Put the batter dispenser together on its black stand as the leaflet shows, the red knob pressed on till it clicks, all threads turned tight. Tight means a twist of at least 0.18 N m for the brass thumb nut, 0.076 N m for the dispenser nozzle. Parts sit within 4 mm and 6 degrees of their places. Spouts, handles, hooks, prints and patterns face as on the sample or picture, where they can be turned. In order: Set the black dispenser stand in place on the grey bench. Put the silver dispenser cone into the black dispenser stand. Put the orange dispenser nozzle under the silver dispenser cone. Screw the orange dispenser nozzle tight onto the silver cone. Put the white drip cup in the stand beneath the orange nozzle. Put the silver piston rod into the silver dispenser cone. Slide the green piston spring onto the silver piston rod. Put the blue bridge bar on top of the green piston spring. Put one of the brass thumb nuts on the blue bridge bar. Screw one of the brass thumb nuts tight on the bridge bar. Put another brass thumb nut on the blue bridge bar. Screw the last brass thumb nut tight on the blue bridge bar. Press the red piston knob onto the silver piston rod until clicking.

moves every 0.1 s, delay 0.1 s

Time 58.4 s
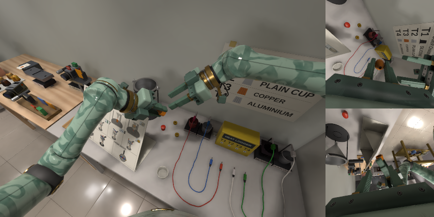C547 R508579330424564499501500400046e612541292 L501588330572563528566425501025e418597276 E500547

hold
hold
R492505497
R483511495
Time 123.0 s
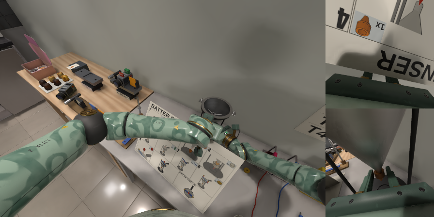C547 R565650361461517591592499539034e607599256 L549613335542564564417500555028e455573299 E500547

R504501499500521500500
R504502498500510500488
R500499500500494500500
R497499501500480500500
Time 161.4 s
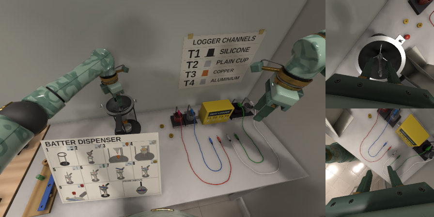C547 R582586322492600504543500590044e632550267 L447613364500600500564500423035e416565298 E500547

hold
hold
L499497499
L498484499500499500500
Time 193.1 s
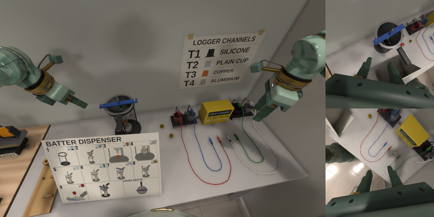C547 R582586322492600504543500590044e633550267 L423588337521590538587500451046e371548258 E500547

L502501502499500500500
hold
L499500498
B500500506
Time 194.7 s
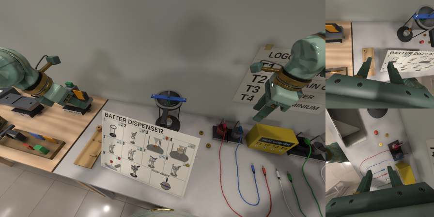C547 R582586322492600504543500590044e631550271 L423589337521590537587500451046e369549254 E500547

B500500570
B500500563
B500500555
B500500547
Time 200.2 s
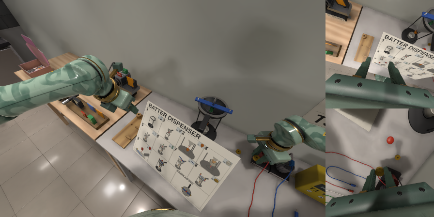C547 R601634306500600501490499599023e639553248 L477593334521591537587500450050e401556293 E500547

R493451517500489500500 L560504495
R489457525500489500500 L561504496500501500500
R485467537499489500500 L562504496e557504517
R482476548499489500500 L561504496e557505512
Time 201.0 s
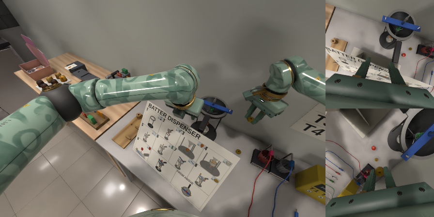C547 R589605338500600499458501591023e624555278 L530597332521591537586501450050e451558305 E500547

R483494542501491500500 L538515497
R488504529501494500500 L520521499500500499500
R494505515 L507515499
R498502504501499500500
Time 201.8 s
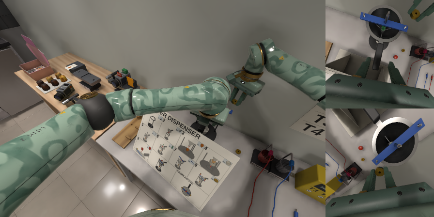C547 R582604354500600500448500585023e614554289 L544604331521591537586500449050e461561302 E500547

L499500500
L499500500
hold
R500499500
hold
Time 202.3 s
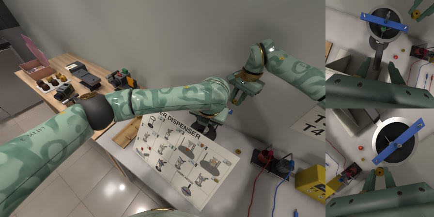C547 R582604354500600500448500585023e614554289 L544604331522591536586500449050e461561302 E500547

hold
R499506495 L497507498
R498511492 L495514496
R499508494 L496518497
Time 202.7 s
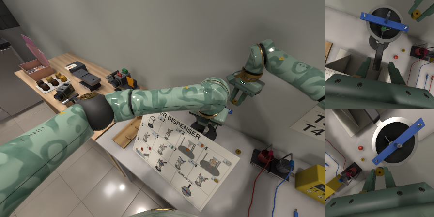C547 R582606353500600500448500585023e614555288 L543607331521591536586500449050e460563302 E500547

L498517499
L499514499
L500509499
hold
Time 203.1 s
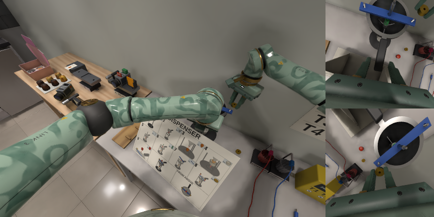C547 R582607352500600500448500585023e615556287 L542613330522591536586500449050e459567301 E500547

hold
L499499500500501500471
hold
hold
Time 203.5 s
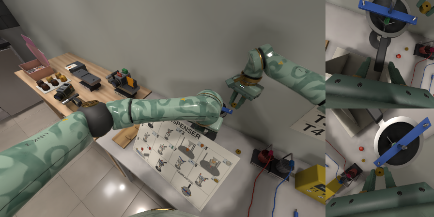C547 R582607352500600500448500585023e615556288 L542614330522591536586500448026e459567301 E500547

hold
hold
L500499499500500499495
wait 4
R500499498 L501499499
hold
L501499498500500500500
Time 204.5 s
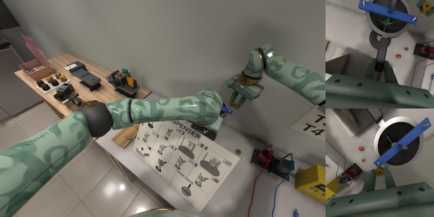C547 R582607352500600500448500585023e615556287 L542614330522591536586500449024e459567301 E500547

hold
hold
hold
R499500499
R498502498
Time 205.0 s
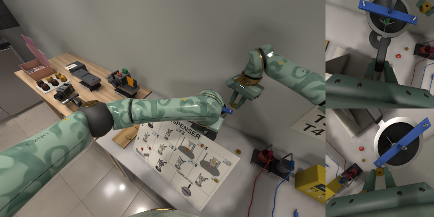C547 R582607352500600500448500585023e615556287 L543614330521591536586500449024e460567301 E500547

R497503497
R496502497
R496502497
R496503497
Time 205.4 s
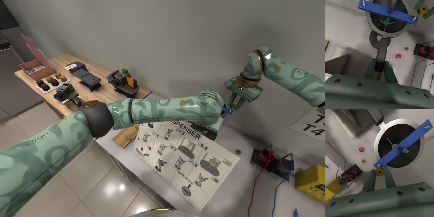C547 R580609351500600500448500585023e615557287 L543614330521591536586500449024e460567301 E500547

R497503497
R498503498
R499504499
R500505499
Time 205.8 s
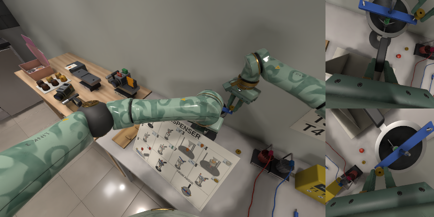C547 R579610350500600500448500585023e615558287 L543614330521591536586500449024e460567301 E500547

R500505499
R500505499
hold
R500499499 L500500499500500500500
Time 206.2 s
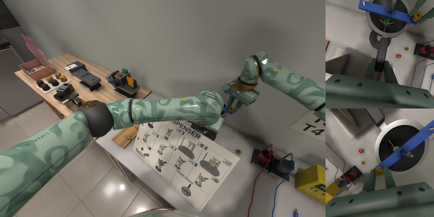C547 R579612350500600500448500585023e615558287 L543614330521591537586501449024e460567301 E500547

hold
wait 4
R500499500500504499500
R500499500500522499500
R500499500500541500500
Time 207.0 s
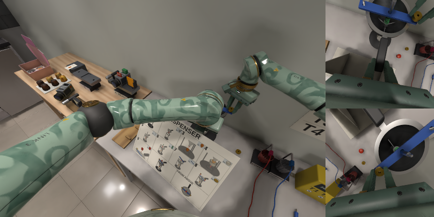C547 R579612350500600500454500589023e615559287 L543614330521591537586501449024e460567301 E500547

R500500500500550500500
R500500499500552500500e500500500 L499499500
R500499500500552500500
R500499500500552499500e501498499
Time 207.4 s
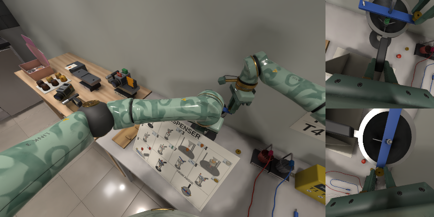C547 R579612350500600500525500597023e614560286 L542614330521591537586501448024e460567301 E500547

R500499500500552499500
R500499499500552500500e500500500
R500500499500553500500
R500499500500552500500e501499499
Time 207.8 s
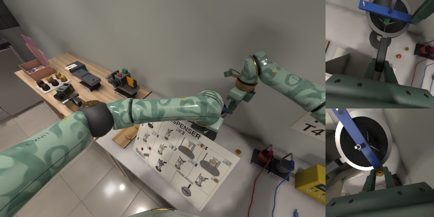C547 R579612350500600500587500550023e614561286 L543614330521591537586501448024e460567301 E500547

R500499500500551499500e501497500
R500499500500551499500
R500499500500552500500e501499499
R500499500500552500500
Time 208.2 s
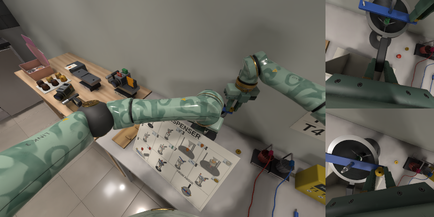C547 R579612350500600500597500475023e614560286 L543614330521591537586501449024e460566301 E500547

R501499500500552499500e501498499
R501499500500553499500
R501499499500552500500e501500499
R500500500501552500500e501498500
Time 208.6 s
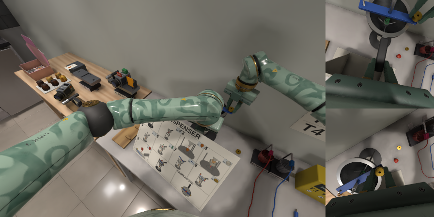C547 R579612350500600500551500414023e614560286 L543614330521591537586501448024e460566301 E500547

R500499500500553499500
R501499500500552499500e500499500
R500499499500552500500
R501499499500553500500e501499500
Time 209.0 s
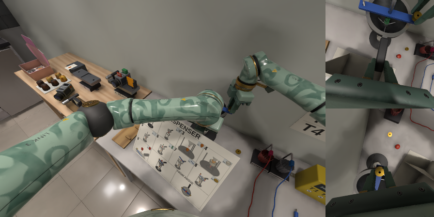C547 R579612350500600500476500403023e614561286 L543614330521591537586501448024e460567301 E500547

R500499500500552500500e501497500
R500499500500552500500
R500499500500553500500
R500499499500549500510
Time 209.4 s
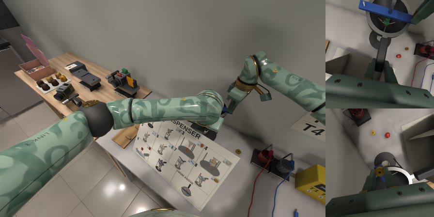C547 R579612350500600500414500449023e614562286 L543614330521591537586501448024e460566301 E500547

R500500499500530500500
R500500499500510500500
hold
R499500499500496500500
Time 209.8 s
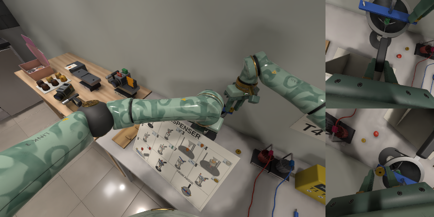C547 R580612350500600500401500483033e613563286 L542614330521591537586501448024e460566301 E500547

R499500500500477500500
R499499500500457500500
R500499499500448500500
R500499499500446500500
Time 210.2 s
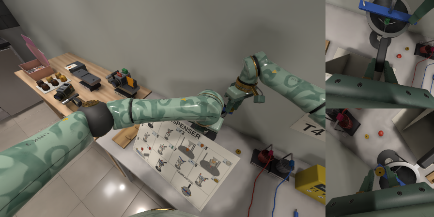C547 R579612350500600500418500443033e614560286 L542614330521591537586501448024e460566301 E500547

R500500500500447500500
R500500500500447500500
R499499499500446500500
R499499499500446500500
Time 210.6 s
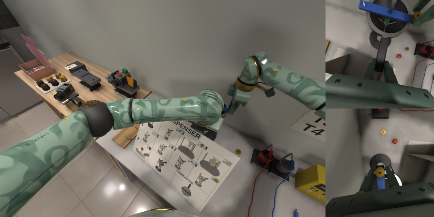C547 R579612350500600500484500401033e615556287 L542614330521591537586501448024e460566301 E500547

R500499500500446500500
R500499500500445500500
R500499499500446500500
R500500499500447500500
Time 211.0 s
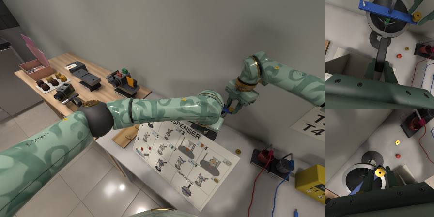C547 R579612350500600500562500421033e616552287 L542614330521591537586501448024e460566301 E500547

R500499500500447500500
R499499500500445500500
R499499500500445500500
R500499500500446500500
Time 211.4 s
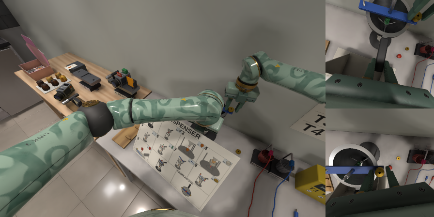C547 R579612350500600500600500491033e616549288 L542614330521591537586501448024e460566301 E500547

R500500499500446500500
R500500499500446500500
R500499500500446500500
R499499500500446500500
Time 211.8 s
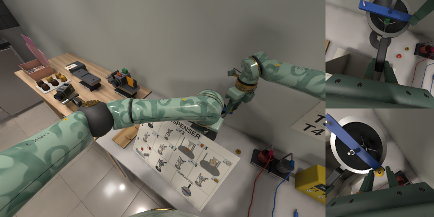C547 R580612350500600500576500565033e616545288 L542614330521591537586501448024e460566301 E500547

R499499500500446500500
R500499499500446500500
R500499499500446500500
R500500499500447500500
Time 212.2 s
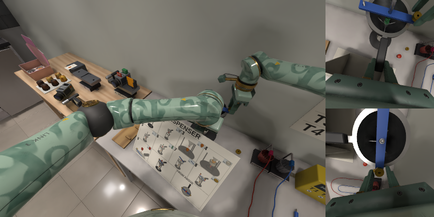C547 R580612350500600500504500600033e616543289 L542614330521591537586501448024e460566301 E500547

R499500500500447500500
R499499500500446500500
R500499500500445500500
R500499499500450500500
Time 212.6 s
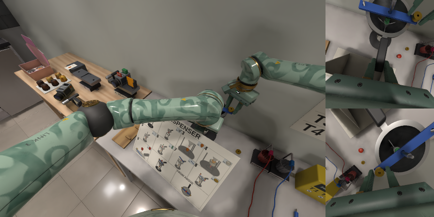C547 R579612350500600501430500572033e616540289 L542614330521591537586501448024e460566301 E500547

R500500499500468500500
hold
hold
R499499500
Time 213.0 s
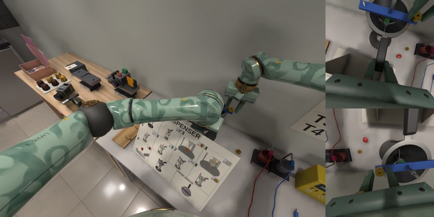C547 R580612350500600501408500540033e616539289 L542614330521591537586501448024e460566301 E500547

R499499500500500500489
hold
hold
hold
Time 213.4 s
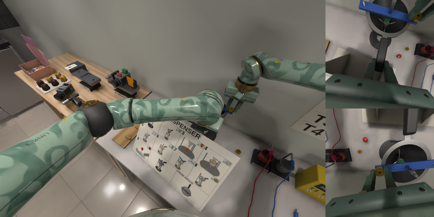C547 R579612350500600501408500540024e615539289 L542614330521591537586501448024e460566301 E500547

R500499499500504500500
R500499499500522500500
R500499499500541500500
R500499500500551500500
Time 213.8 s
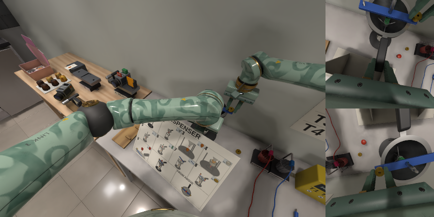C547 R579612350500600500426500567024e616540289 L542614330521591537586501448024e460566301 E500547

R500500500500552500500 L500500499
R500500499500552500500
R500499499500552500500
R500499499500552500500
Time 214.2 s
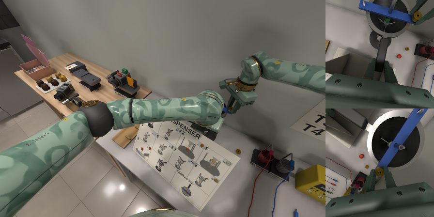C547 R579612350500600500494500600024e616543289 L543614330521591537586501449024e460566301 E500547

R500499500500553500500
R500499500500552500500
R500499500500551500500
R500499500501552500500
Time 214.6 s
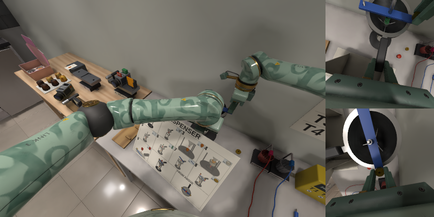C547 R579612350500600500566500575024e616545289 L543614330521591537586501449024e460567301 E500547

R500499499501553500500
R500499500500552500500
R500499500500552500500
R500499500500552500500
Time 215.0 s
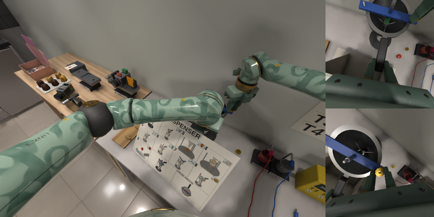C547 R579612350500600500600500505024e616548288 L543614330521591537586501449024e460567301 E500547

R500499500500553500500
R500499500500552500500
R500499500500552500500
R500499500500552499500
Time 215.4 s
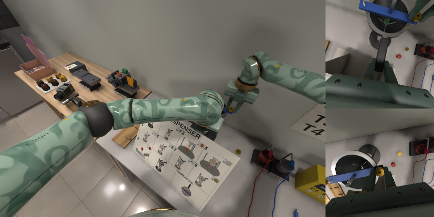C547 R579612350499600500574500433024e616551287 L543614330521591537586501449024e460567301 E500547

R500499500500552499500
R500499500500552500500
R500499499500552500500
R500499499500552499500
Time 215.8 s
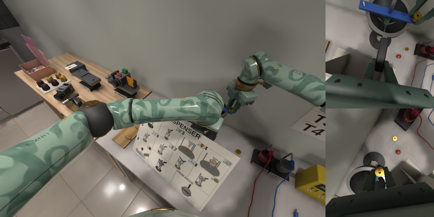C547 R579612350500600500505500400024e616554287 L543614330521591537586501449024e460567301 E500547

R500499500500553499500
R500500500500552500500
R500499500501552500500
R500499500500552500500
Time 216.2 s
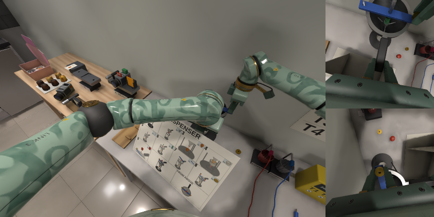C547 R579612350500600500433500426024e615558287 L543614330521591537586501448024e460567301 E500547

R500499500500549500510
R500500500500531500500
hold
R499500499500501500500
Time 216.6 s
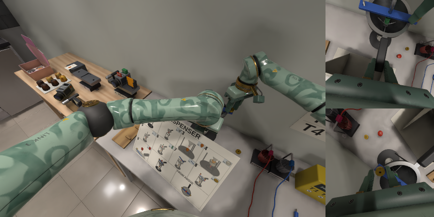C547 R579612351500600500407500464034e614560286 L542614330521591537586502448024e460566301 E500547

R499500499500496500500
R500500499500477500500
R500499500500457500500
R500499499500448500500
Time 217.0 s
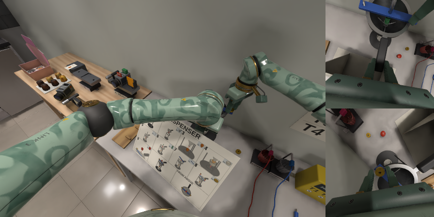C547 R579612350500600500423500436034e615559287 L542614330521591537586502448024e460566301 E500547

R500499499500446500500
R499499499500446500500
R499499500500447500500
R500500500500447500500
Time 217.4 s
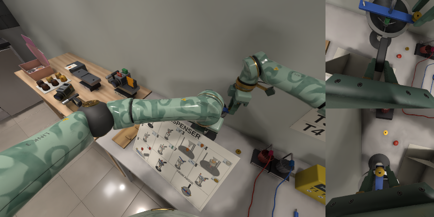C547 R579612350500600500494500400034e615554287 L543614330521591537586502448024e460566301 E500547

R500500500500446500500
R500499499500446500500
R500499499500446500500
R500499500500446500500
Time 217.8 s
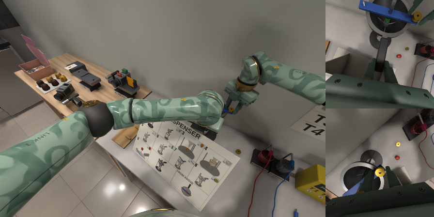C547 R579612350500600500568500427034e616551288 L543614330521591537586502448024e460566301 E500547

R500499500500446500500
R499500499500446500500
R499500499500446500500
R500499500500446500500
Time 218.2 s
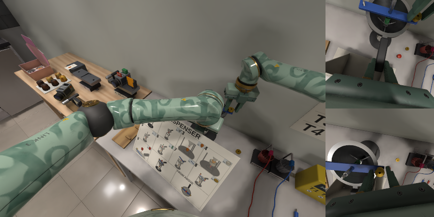C547 R579612350501600500600499500034e616548288 L543614330521591537586502448024e460566301 E500547

R500499500500447501500
R500499500500447501500
R500500499500445500500
R499499499500445500500
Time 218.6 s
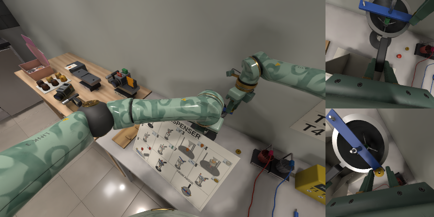C547 R580612350500600500569500572034e616545288 L542614330521591537586502448024e460566301 E500547

R499499500500445500500
R500499500500446500500
R500500499500447500500
R500499499500446500500
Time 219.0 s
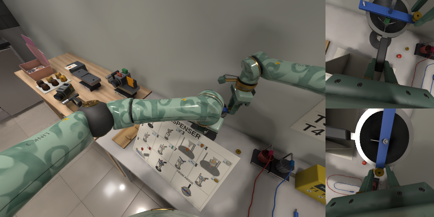C547 R579612350500600500495500600034e616542289 L543614330521591537586502448024e460566301 E500547

R499499499500446500500
R499499500500445500500
R500500500500446500500
R500500500500446500500
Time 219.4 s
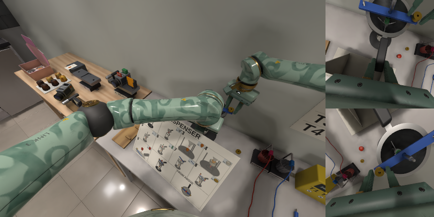C547 R579612350500600500424500565034e615540289 L543614330521591537586501448024e460566301 E500547

R500499500500450500500
R499499499500469500500
R499499499500489500500
hold
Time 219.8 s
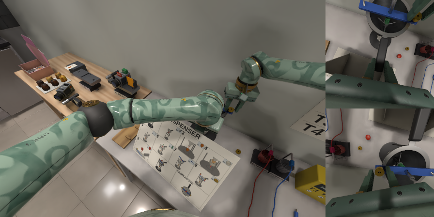C547 R579612350500600500402500521034e615538290 L543614330521591537586502448024e460566301 E500547

hold
R500500500500500500489
hold
hold
hold
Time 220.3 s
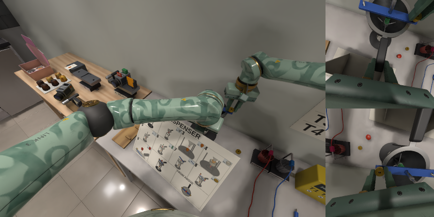C547 R579612350500600500402500521024e615538290 L542614330521591537586502448024e460566301 E500547

R500499499500504500500
R500499499500523500500
R500499500500543500500
R500499500500552500500
